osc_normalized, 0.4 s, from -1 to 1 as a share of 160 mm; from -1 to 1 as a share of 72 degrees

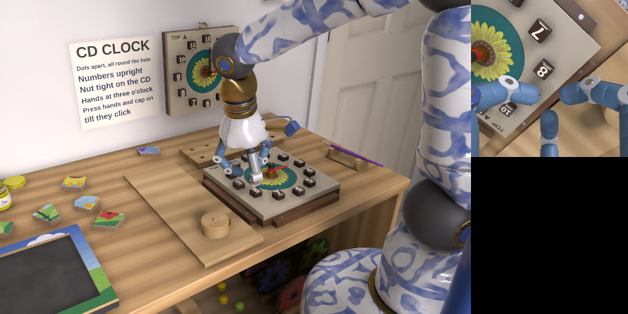R 382 118 83, 4 -21 -98, -17 96 -22, 22, tips 0 -19 132, 16 9 132, -17 9 132. Base. Camera -166 559 489, 71 -53 -46, -58 -81 3

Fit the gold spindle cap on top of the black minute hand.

[-0.129, 0.274, -0.178, -0.080, -0.016, -0.050, 0.69, 0.000, 0.000, 0.000, 0.000, 0.000, 0.000, 0.000, 0.000, 0.000, 0.000, 0.000, 0.000]
